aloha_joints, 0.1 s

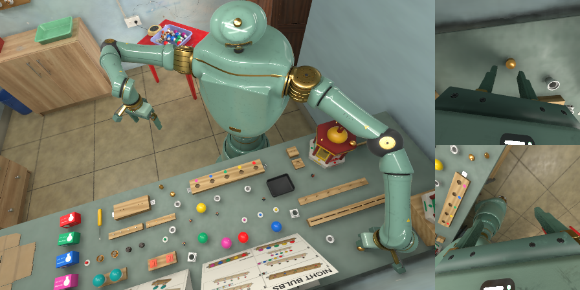R joints 132 76 -110 132 -113 117 -164, 337 -319 309, -1 0 -100, 0 -100 0, 110. L joints 87 69 -119 53 131 -69 17, 419 641 48, -1 0 -100, 34 -94 0, 44. Torso joints 335. Base. Camera 697 256 1042, -42 -29 -86, -40 91 -11
[1.524, 1.202, -2.070, 0.919, 2.290, -1.207, 0.303, 0.40, 2.306, 1.334, -1.921, 2.304, -1.979, 2.045, -2.871, 1.00, 0.335, 0.000, 0.000, 0.000]

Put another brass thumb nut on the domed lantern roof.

[1.518, 1.203, -2.071, 0.920, 2.287, -1.192, 0.298, 0.40, 2.306, 1.334, -1.921, 2.304, -1.978, 2.045, -2.871, 1.00, 0.335, 0.000, 0.000, 0.000]
